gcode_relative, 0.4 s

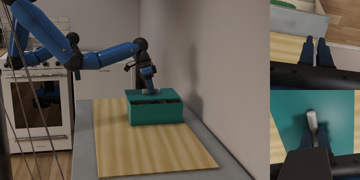R 654 -88 163, 24 -1 -97, -2 -100 1, 16. L 299 269 150, 8 2 -100, 0 100 2, 13. Base. Camera 346 -1630 627, 14 95 -28, 99 -15 -1

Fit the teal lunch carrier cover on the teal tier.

T1 G91 G1 X13.4 Y44.6 Z-0.4 A0.0 B0.0 C0.0 S0.0
